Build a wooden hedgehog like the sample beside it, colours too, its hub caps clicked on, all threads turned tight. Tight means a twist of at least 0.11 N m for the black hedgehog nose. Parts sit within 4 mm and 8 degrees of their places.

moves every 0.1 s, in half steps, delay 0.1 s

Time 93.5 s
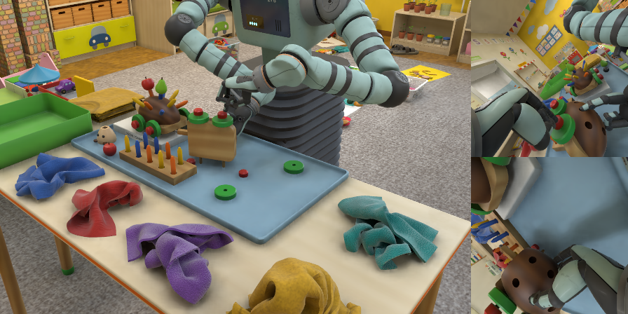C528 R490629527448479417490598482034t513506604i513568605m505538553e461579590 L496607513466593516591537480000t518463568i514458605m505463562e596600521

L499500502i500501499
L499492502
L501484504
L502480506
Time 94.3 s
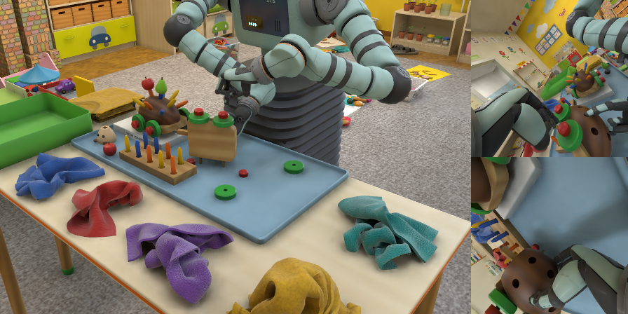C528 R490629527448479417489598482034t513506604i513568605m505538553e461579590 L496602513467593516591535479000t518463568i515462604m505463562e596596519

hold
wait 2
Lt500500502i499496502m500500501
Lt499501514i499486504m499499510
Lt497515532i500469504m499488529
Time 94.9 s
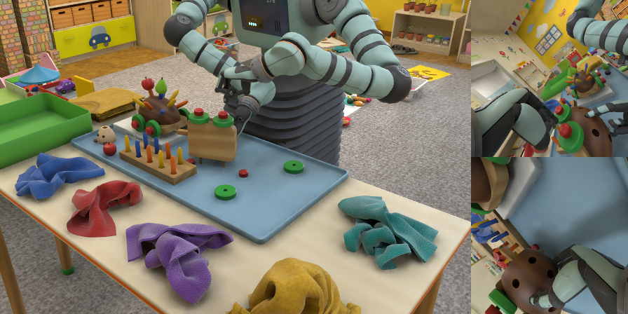C528 R490629527448479417489598482034t513506604i513568605m505538553e461579590 L496602513467593516591536479000t518463569i514460605m505463563e596595519

Lt496539534i503462501m499469539
Lt496543522i506465497m501452531
Lt498533506i503480497m501463515
Lt499517498i504485497m501477502
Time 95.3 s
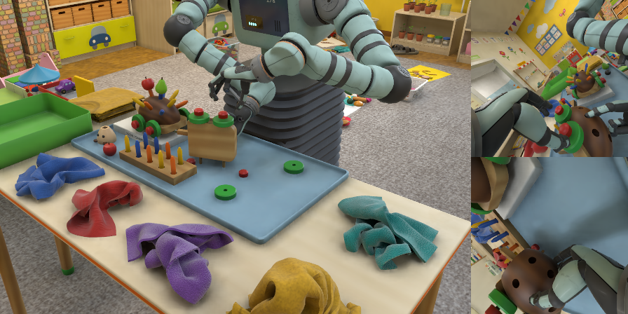C528 R490629527448479417489598482034t513506604i513568605m505538553e461579590 L496602513467593516591536479062t513500606i517422607m504428605e596595519

Lm501489499
Li502493498
Lm500496500
L499502502497500495500t500494501i500505500m500507500e490496494
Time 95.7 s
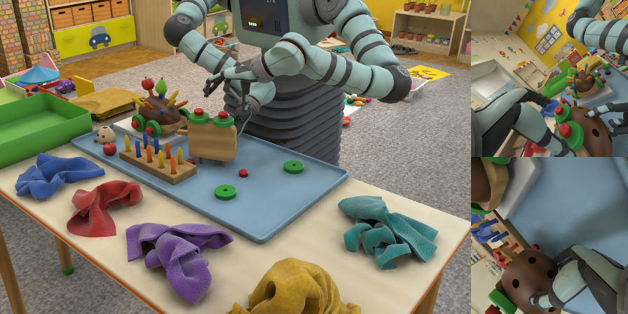C528 R490629527448479417489598482034t513506604i513568605m505538553e461579590 L496602513467593516591536479081t513510603i520412605m506411605e596595519

L497504503492500486500t500489501i500512501m500512500
L493510506487498474500t500487501i500512500m500512500
L489514507482498463500t500488500i500511500m500512500
L491514504482498463500t500489500i500511500m500512500
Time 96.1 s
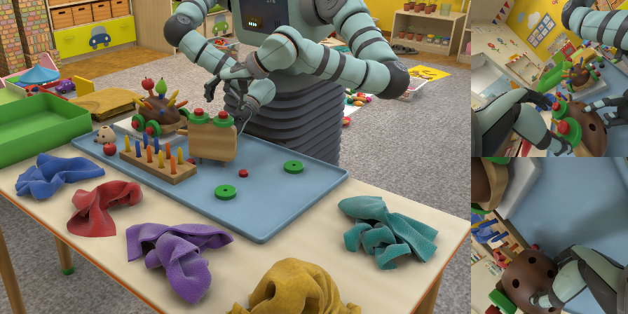C528 R490629527448479417489598482034t513506604i513568605m505538553e461579590 L495603513481598509595521478062t513499605i520424605m505423605e593592516

L495514503486498471500t500488500i500512500m500512500
L497510503491498482500t500498500i500500499m500502500
Lt500490499i500503499m500503499
Rt501527495i502479497 Lt500499500i500503500m500502500
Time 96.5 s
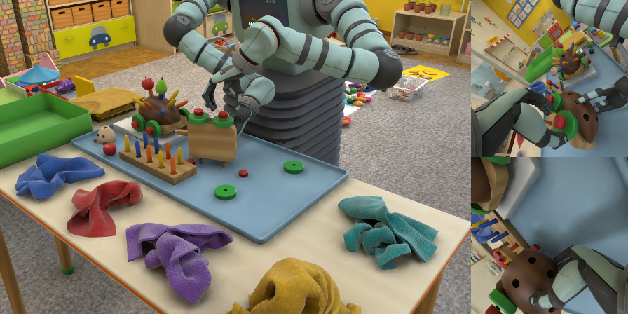C528 R490629527448479417489598482034t513506604i513568605m505538553e461579590 L494606513500600500598500478043t513489605i520433605m505433605e586584511

Lt500496500m500505500
Lt500498500i500501500m500501500
Lt501484497i499506499m500507498
Lt500499500i500502500m500502500
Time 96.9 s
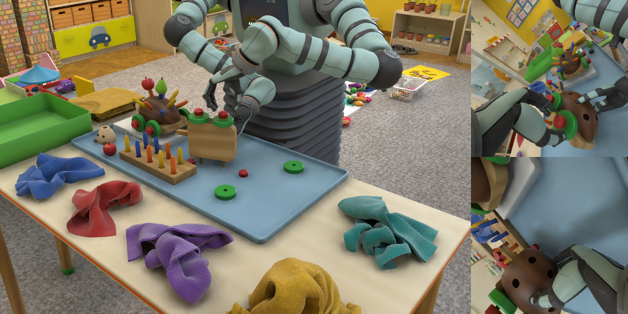C528 R490629527448479417489598482034t513506604i513568605m505538553e461579590 L494606513500600500598500478035t513484604i520437605m505437605e586583511

L499506504500502500500t500498500i500502500m500502500
L499514504t499505501m500499501
L497520505500502500500
L497522505500504500500
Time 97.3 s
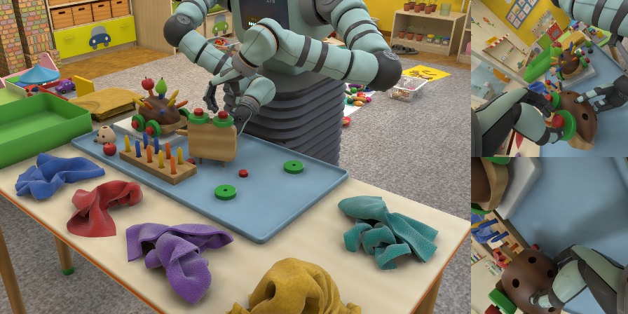C528 R490629527448479417489598482034t513506604i513568605m505538553e461579590 L494608513500600500597500477029t513481604i520439605m505439605e586584512

L499518504t500501500
hold
hold
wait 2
Lt500498500i500502500m500502500
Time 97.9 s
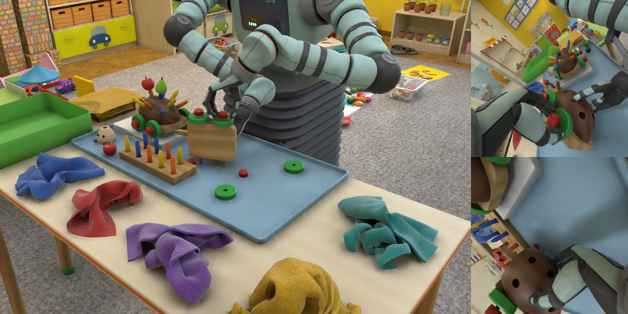C528 R490629527448479417489598482034t513506604i513568605m505538553e461579590 L494610513500600500597500476030t512482604i520439605m505439605e586586512

Lt500495500i500507500m500505500
Li500509500
Lt500496500i500504500m500505500
Lt500496500i500499500m500505500
Lt500501500m500505500
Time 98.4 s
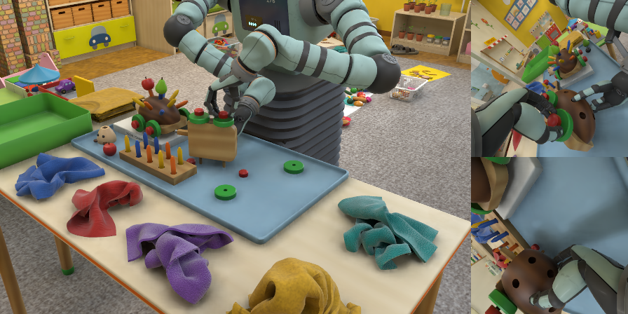C528 R490629527448479417489598482034t513506604i513568605m505538553e461579590 L494610513500600500597500476020t513478604i520445605m505444605e586586512

Lt500497499i500503499m500501499
L499502502t501493498i500505499m500502498
Lt500494499i500504500m500501499
L501498502t500496499i500502500
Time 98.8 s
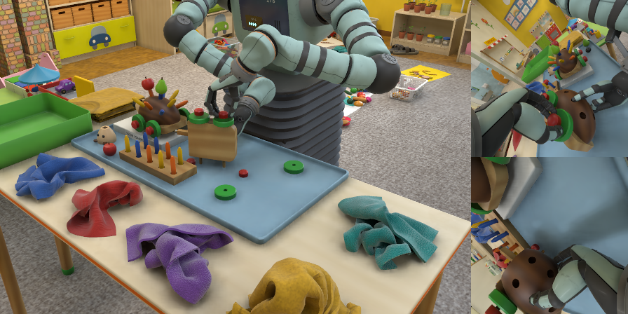C528 R490629527448479417489598482034t513506604i513568605m505538553e461579590 L494611513500600500597500476019t513477604i520446605m506445605e586586512

L501496504t500495499i499503500
L501496504t500494499m500503499
L501494502i499504499
Lt501493498m500504498
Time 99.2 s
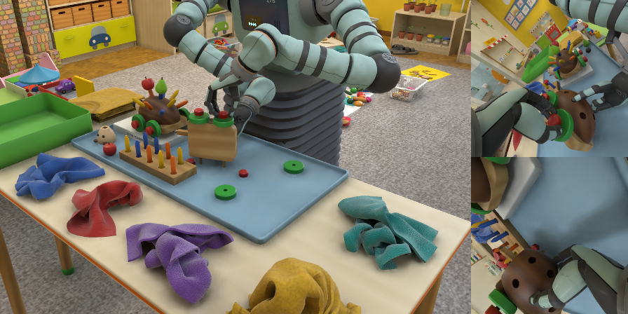C528 R490629527448479417489598482034t513506604i513568605m505538553e461579590 L494610513500600500597500476019t513476604i520446606m506445605e586586512

Lt501492497i499505498
Lt501491497
Lt500490497i499507498m499505498
L499498504t500490498
Lm500505499
Lt500493498i499504499m500504499
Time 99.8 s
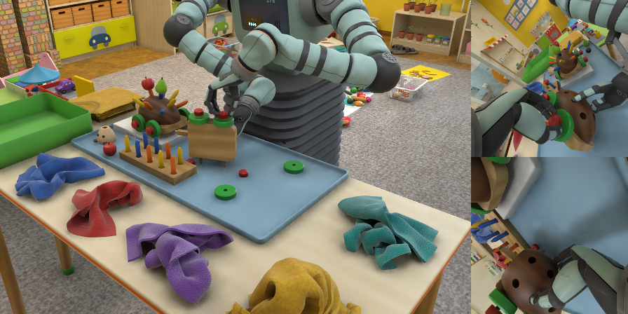C528 R490629527448479417489598482034t513506604i513568605m505538553e461579590 L494610513500600500597500476018t513476604i520447605m505445605e586586512

Rt502527495 Lt500497500i500501500m500501500
Lt500500499i500499500m500499500
Lt500501500i500498500m500498500
Lt500502499i500498499m500498499
Lt500503500i500498500m500498500
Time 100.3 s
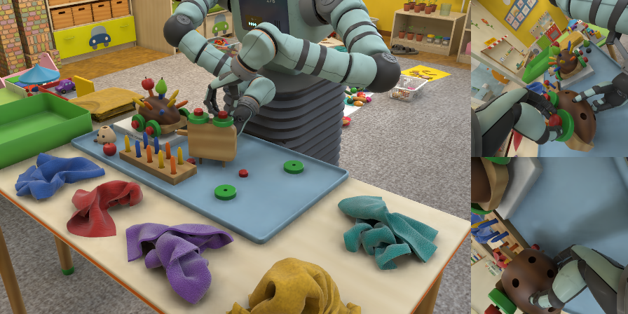C528 R490629527448479417489598482034t514506604i513568605m505538553e461579590 L494609513499600500597501476021t513477604i520444606m505443605e586586512

Lt500505500i500494500m500496500
Lm500496500
hold
hold
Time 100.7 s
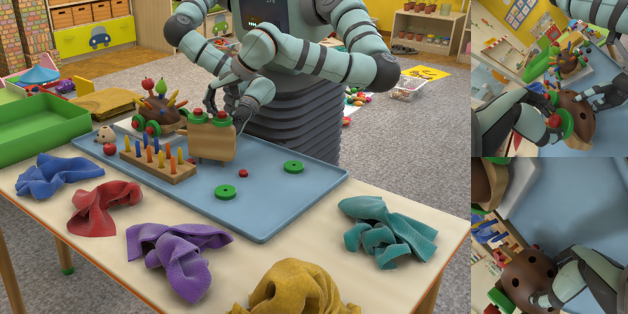C528 R490629527448479417489598482034t514506604i514568605m505538553e461579590 L494609513500600500597500476030t512482604i520439605m505439605e586586512

L501498502
L497490503500498500500
L491480506501496502500
L476470510500488500500
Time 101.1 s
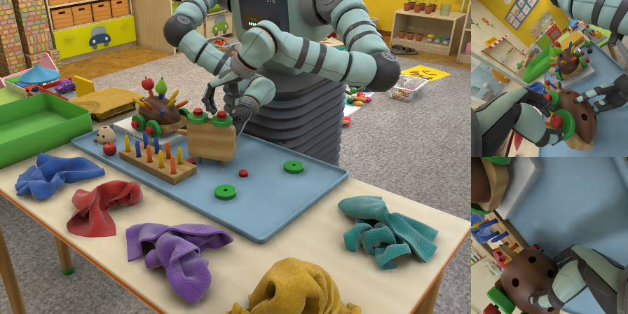C528 R490629527448479417489598482034t514506604i514568605m505538553e461579590 L493608513499600500597501477031t512482604i520438605m505438605e585585512

L460466514498480501500
L447480520498474501500e449494493
L445500520500472500500
L457514516500478500500
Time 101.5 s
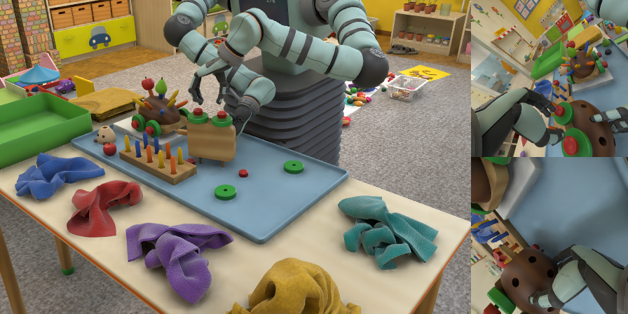C528 R490629527448479417489598482034t514506604i514568605m505538553e461579590 L484603516499600500600501492031t512482604i520438605m505438605e578582510

L474522511499488502500
L489516507499494502500
L497506505500498500500
hold
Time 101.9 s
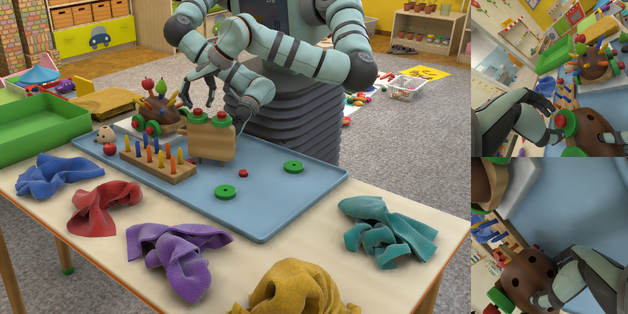C528 R490629527448479417489598482034t514506604i514568605m505538553e461579590 L479606518499600500600501501031t512482604i520438605m505438605e572585510

hold
L499510504500502500500
L497520505500504500500t501496500i500502500m500501500
L495522505498504501500t500500501i500501500
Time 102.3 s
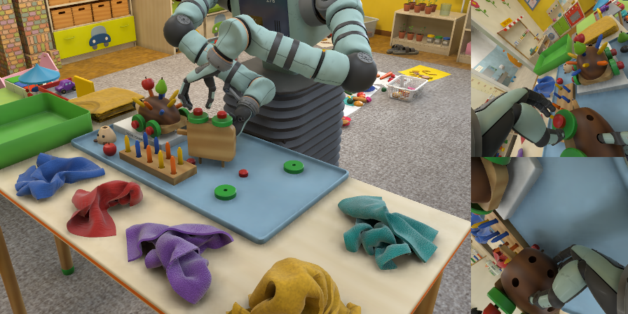C528 R490629527448479417489598482034t514506604i514568605m505538553e461579590 L478607518499600500600501500031t512482604i520438605m505438605e572585511

L495520505498504501500t500497500i500502500
L497514505t500501500i499500500
L499506504500502500500t500501500i499500500
Li500499500
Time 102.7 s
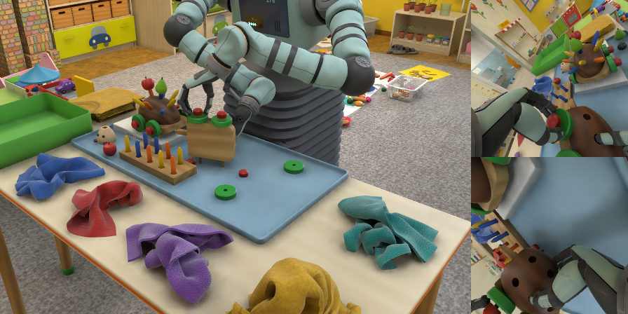C528 R490629527448479417489598482034t514506604i514568605m505538553e461579590 L478611519499600499600501498028t513480604i520440605m505439605e571588512

Lt500502500
Lt500499500i501502500m500501500
Lt500496500i500505500m500504500
hold
Lt500496500i500505500m500504500
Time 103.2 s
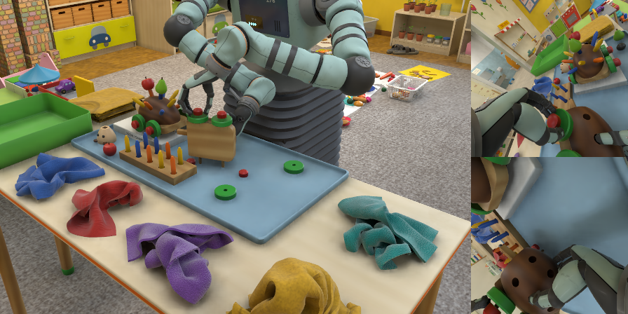C528 R490629527448479417489598482034t514506604i514568605m505538553e461579590 L478611519499600499600501497025t513480604i520442605m505442605e571588512

Lt500496500i500505500m500504500
Lt500496500m500504500
Lt500500499i500501500m500502500
Lt500496499i500502499
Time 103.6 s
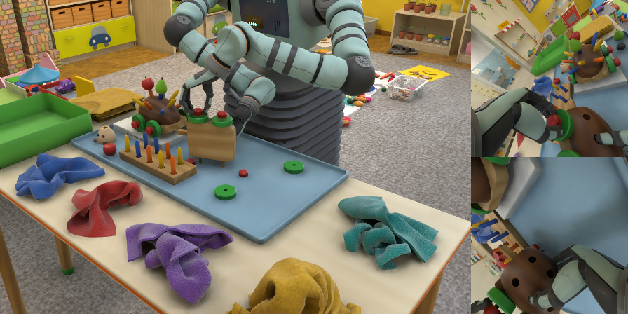C528 R490629527448479417489598482034t514506604i514568605m505538553e461579590 L478610519499600499600501497019t513478605i520447606m505445605e571587512

Lt501491498i499503499m500502499
Lt501488497i499505498m500504498
Lt501489497i499504499
L499500502t500491498
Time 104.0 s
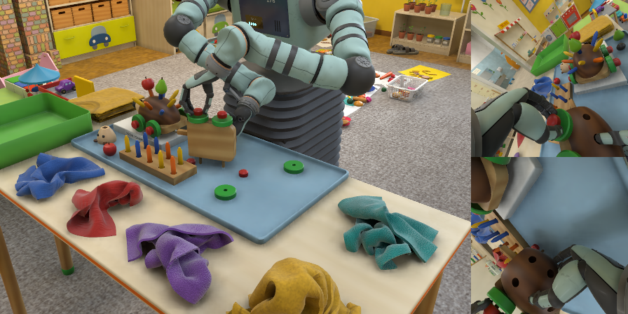C528 R490629527448479417489598482034t514506604i514568605m505538553e461579590 L478611519499600499600501497018t513476604i520447605m505445605e571588512

L499496502t500493498m500503499
L499494502
Lt500492498
L501494504t501490498m500504499
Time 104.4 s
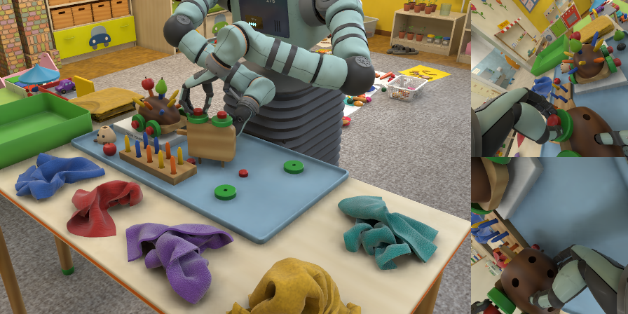C528 R490629527448479417489598482034t514506604i514568605m505538553e461579590 L477610518499600500600501497018t513477604i520448605m505445605e571587511

Li500504499
Lt501489497m500505498
hold
Li499504499
hold
Rt501531494i501476496 Lt500491498i499503499m500504499
Rt501533493i502474495 Lt500497499i500501499m500501499
Lt500501500i500499500m500499500
Lt500501500m500499500
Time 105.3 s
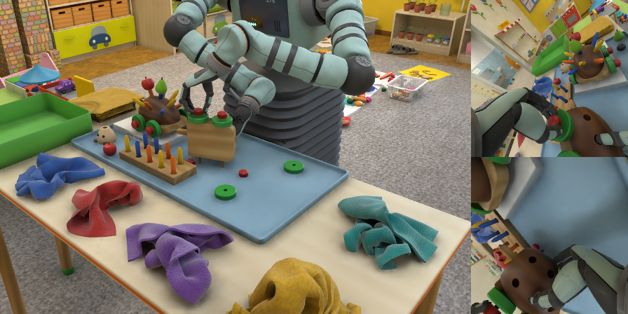C528 R490629527448479417489598482034t513506604i513568605m505538553e461579590 L478610519499600499600501497018t513477604i520448605m505445605e571587511

Lt500501500i500498500m500498500
Lt500502500i500497500m500497500
Lt500505500i500493500m500495500
Li500493500
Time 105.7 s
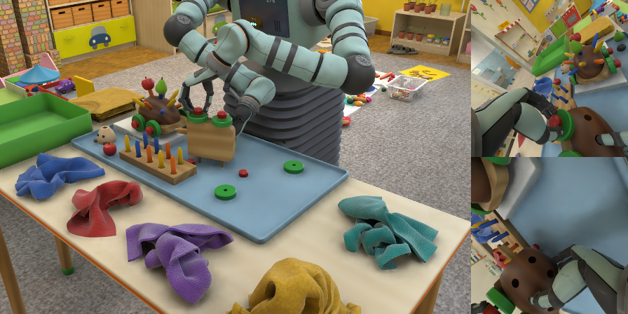C528 R490629527448479417489598482034t513506604i514567605m505538553e461579590 L478609519499600499600501497022t513479605i520445605m505443605e571587511

Lt500503500m500497500
hold
hold
L499496498
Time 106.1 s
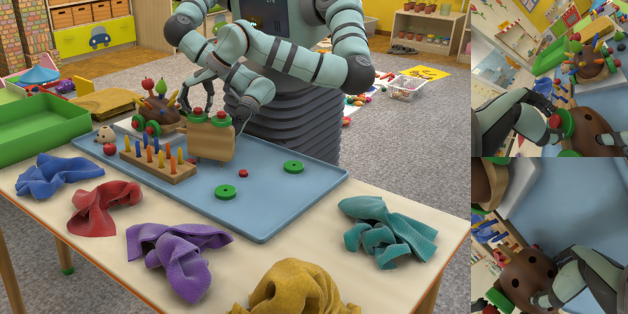C528 R490629527448479417489598482034t513506604i515567605m505538553e461579590 L478609519499600499600501497032t513483605i520439605m505439605e571587511

L501490489500498500500
L502488468500494500500
L504490443500492500500
L504496414500488500500
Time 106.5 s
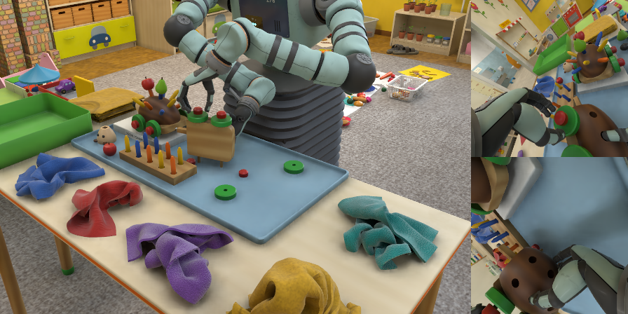C528 R490629527448479418489598482034t513506604i515567605m505538553e461579590 L478608515499600500600501499032t513483605i520439605m505439605e571585511

Rt503533493 L507500391500484500500
L508502386499484498500
R501500502 L507502399498486499500
R501494502 L505504424498490501500
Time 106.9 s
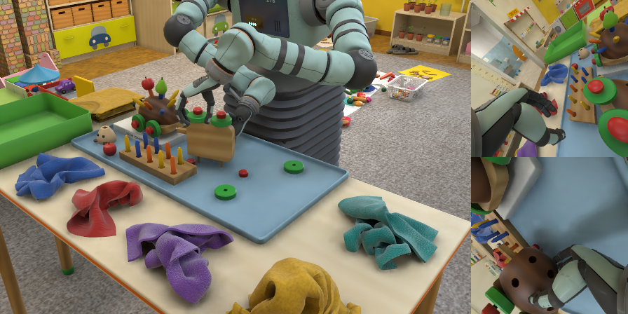C528 R490629527448479417489598482034t514506604i515567605m505538553e461579590 L479607493500600501600500510032t513483605i520439605m505439605e571583510

R501484502 L504502451498492501500
R497474503499506496500 L500500477
R495466505499512488500
R489464507500524477500 L501500504
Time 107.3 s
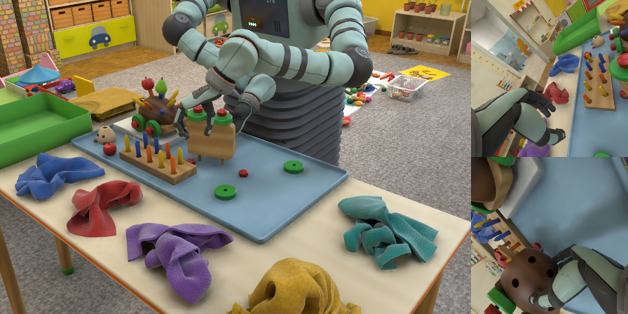C528 R490626527446480418490598483034t514506604i514568605m505538553e460578590 L479608480500600500599500515032t513483605i520439605m505439605e568581509

R485464506504536468500
R481468505505548457500
R477472506506554451500e492494502
R477476508505558447500e492490500
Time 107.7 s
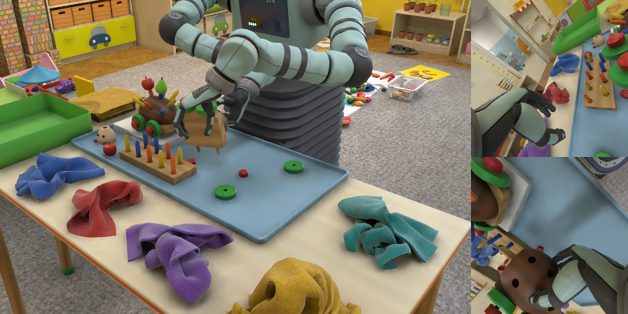C528 R486620528424499435511598486034t514506604i515568605m505538553e458578591 L480608480500600500599500515032t513483605i520439605m505439605e568581510

R484480510505560447500e494490500
R495488514505558449500e498490499
R504494515505558449500
R511500518505558447500
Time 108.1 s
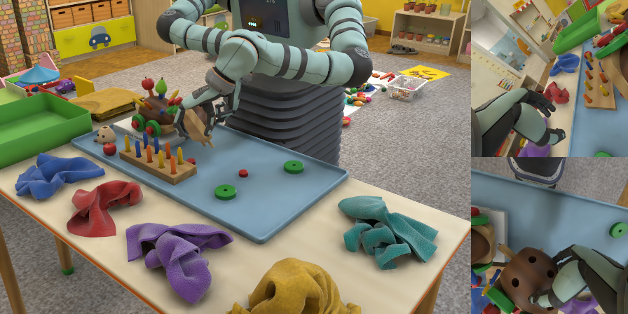C528 R482617531411537474542588479034t514506604i515568605m505538553e456576591 L479608480500600500599500515032t513483605i520439605m505439605e568581509

R516504521505558447500
R516506523507558447500
R514508521507558449500
R511510518507558449500t504534493
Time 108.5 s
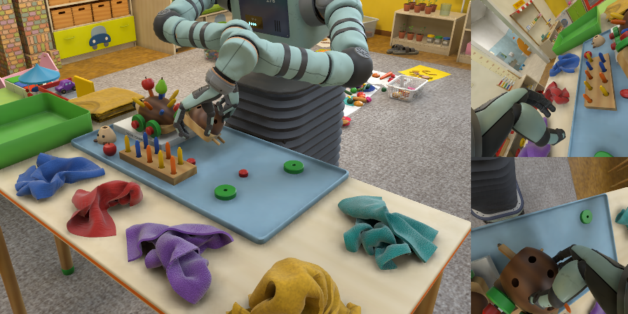C528 R486619536431571514561568459034t514506604i515568605m505538553e453576592 L480608480500600500599500515032t513483605i520439605m505439605e568581510

R507512513507558447500
R505514503505556447500
R503518495505554449500t503532493i501474495
R502522491505546457500
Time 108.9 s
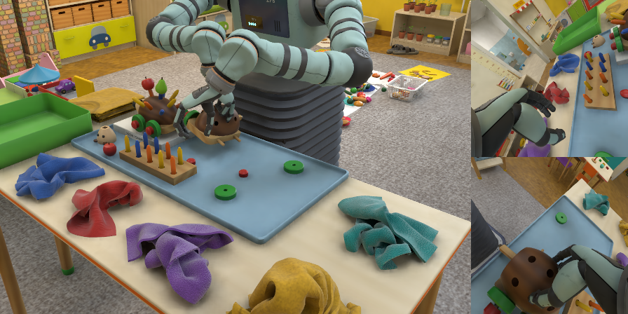C528 R489622539476589539560545434034t515506604i515568605m505538553e447582598 L479608480500600500599500515032t513483605i520439605m505439605e569581510

R499524490504536468500
R498522494503524479500
R500518500501514489500
R501508502
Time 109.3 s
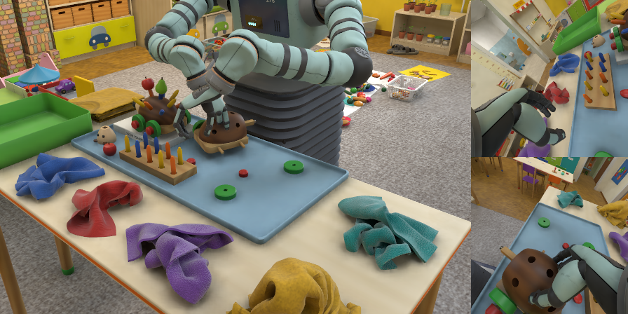C528 R490627537512589544550533420034t515506604i514568605m505538553e445590603 L479608480500600500599500515032t513483605i520439605m505439605e569581510

R501500502
hold
R501500502499500498500
hold
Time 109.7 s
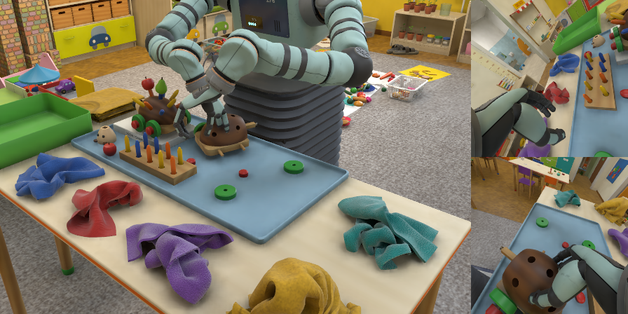C528 R491628536514589543548532418034t515506604i514568605m505538553e445591603 L480608480500600500599500515032t513483605i520439605m505439605e569581510

hold
hold
hold
hold
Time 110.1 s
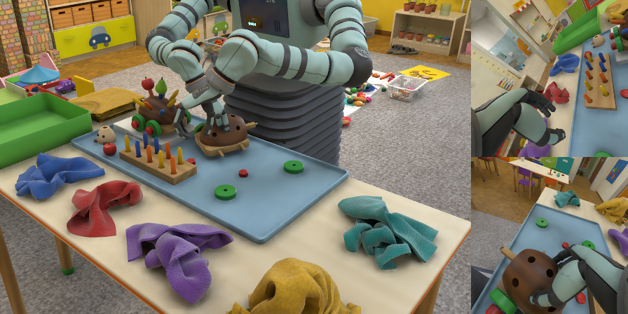C528 R491628536515589543548532418034t515506604i514568605m505538553e445592604 L479608480500600500599500515032t513483605i520439605m505439605e569581510

hold
Rt502532493
hold
hold
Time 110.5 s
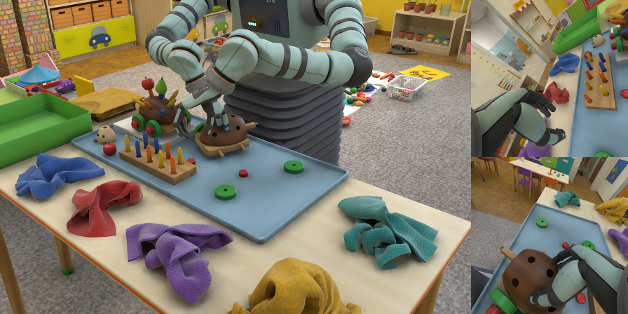C528 R491628536515589543548532418034t515506604i514568605m505538553e445592604 L479608480500600500599500515032t513483605i520439605m505439605e569581510

hold
R501502504501500502500
R501506504501500504500t502531494i502475496
R501510502499500504500
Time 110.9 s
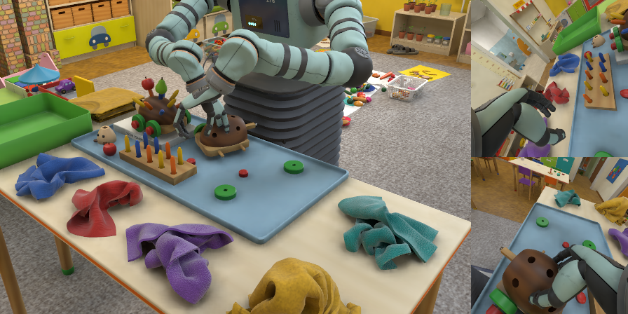C528 R491629536514589543548532419034t514506604i514568605m505538553e445592604 L479608480500600500599500515032t513483605i520439605m505439605e569581510

R501512502499500504500
R501510504
R501506504
R501502502t502530494i501476496
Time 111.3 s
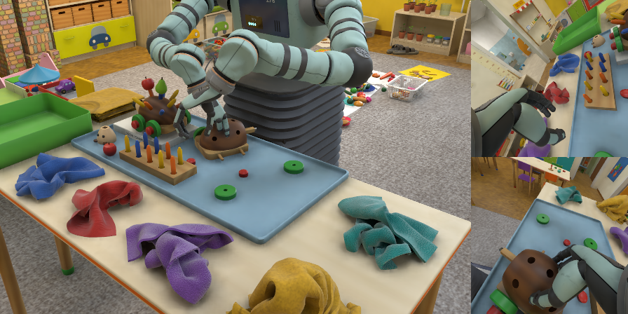C528 R491631536512589543547533418034t514506604i514568605m505538553e446592604 L480608480500600500599500515032t513483605i520439605m505439605e569581510

hold
hold
R501498502503500503500t502524497i502481498
R500500500510500506500t501509500i501492500
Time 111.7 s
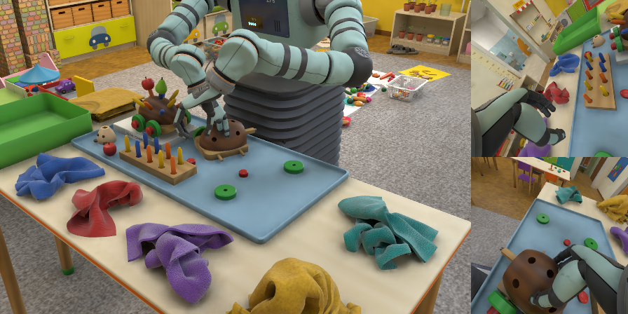C528 R491631536512589544547534419034t513506604i513568605m505538553e446593604 L480608480500600500599500515032t513483605i520439605m505439605e569581510

R501498498517500510500t500499500i501500500
R503496497524500514500i500501500
R504494493526500514500t500499500i500503500 L501500502
R504494491524500512500
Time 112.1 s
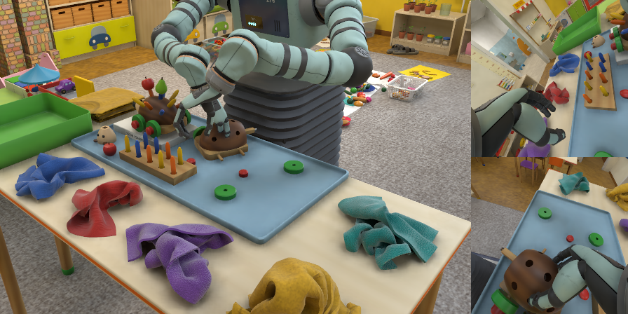C528 R491630536505582556544549425035t513505604i513567605m505538553e450587598 L480608480500600500599500515032t513483605i520439605m505439605e569581510

R504494491518500512500i500503500
R504492491510500508500i499504500
R502490491505500503500
R502488491i499504500e521474486
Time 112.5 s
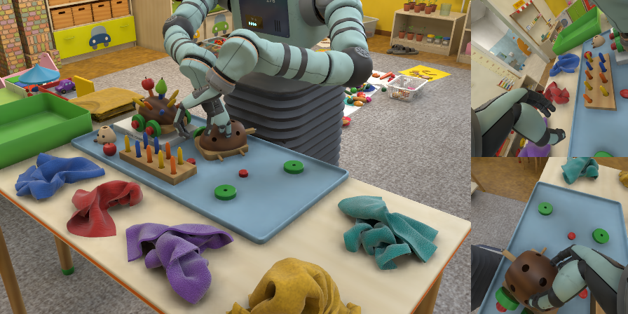C528 R492628533500575566541560431037t513503604i513568605m505538553e460580591 L480607480500600500599500515032t513483605i520439605m505439605e568581510

R504490491i499504500e517472487
R502492491i500502500e518476489
R501494496i500499500m500500502
Rt499503500m500499505
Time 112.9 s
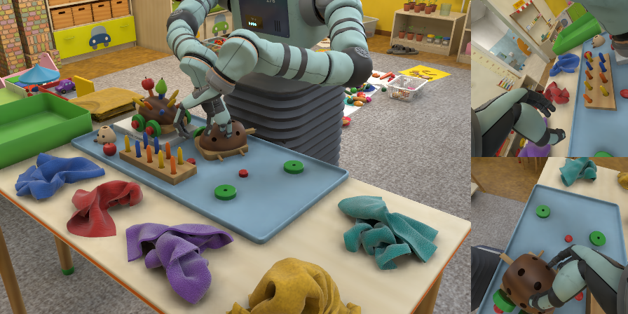C528 R492626531500575566540561432039t513503604i513572605m505538553e464575588 L480608480500600500599500515032t513483605i520439605m505439605e568581510

Rt499504500m500500505
Rm500500505
Rt500503500m500500505
Lt500503500i499496501m500503498
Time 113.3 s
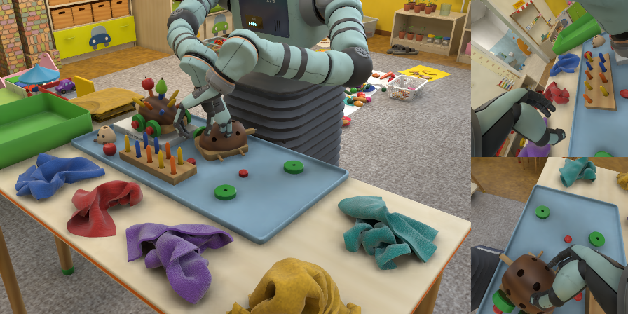C528 R492626530500575566541561432034t513507604i513571605m505537559e465575588 L479607480500600500599500515032t513483605i520439605m505439605e568581510

Lt500511501i498487502m499514489
Lt500520500i497478500m499524473
Lt500523499i495478498m500520465
Lt500518498i495485497m501510470
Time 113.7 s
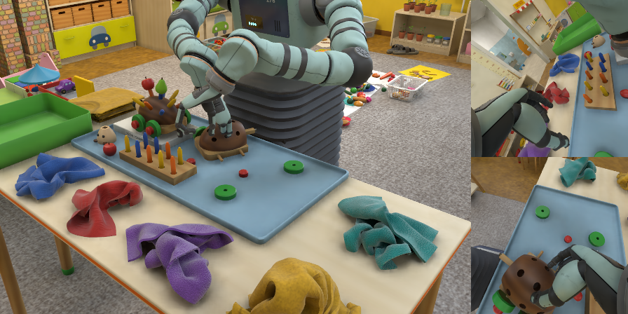C528 R492626530500575566541561432033t513508604i513570605m505537562e464575588 L480607480500600500599500515044t513497605i518421607m504458586e568581510

Li496493498
hold
Lm500500498
R499500504t500498500i500502500 Lt500499500i499501500
R495492503498500501500
